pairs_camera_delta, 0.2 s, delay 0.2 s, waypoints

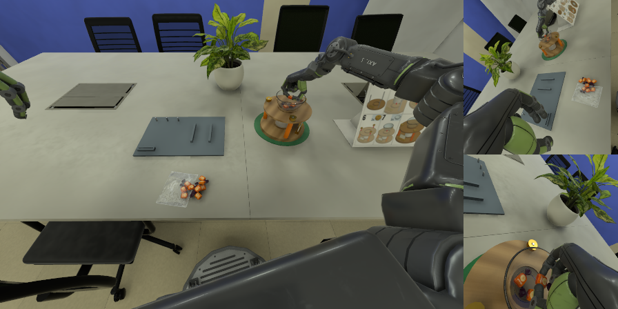R 248 -236 655, 1 64 77, -61 -60 51, 6, tips 18 31 106, 18 61 108, 7 44 67, -10 41 59, -21 40 54. L -409 -70 273, 0 64 77, -72 54 -45, 29, tips 15 -25 125, 24 -68 125, 7 -69 125, -10 -40 66, -21 -39 59. Base. Head -16 50. Camera 506, 0 -64 -77

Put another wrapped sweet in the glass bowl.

R: position x=-2 y=+1 z=+0 rotation rx=+0.0 ry=-0.2 rz=-0.2 grip=-3 thumb thumb_x=+0 thumb_y=+1 thumb_z=+0 index index_x=+0 index_y=-2 index_z=-1 middle middle_x=+0 middle_y=+0 middle_z=+0 ring ring_x=+0 ring_y=+0 ring_z=+1 little little_x=+0 little_y=+0 little_z=+0 | L: position x=+0 y=+0 z=+0 rotation rx=+0.1 ry=-0.4 rz=-0.2 grip=+1 thumb thumb_x=+1 thumb_y=+0 thumb_z=-1 ring ring_x=+0 ring_y=+1 ring_z=-1 little little_x=+1 little_y=+0 little_z=-1 | base forward=+0 left=+0 turn_left=+0.0 | head pan=+0.5 tilt=+0.0
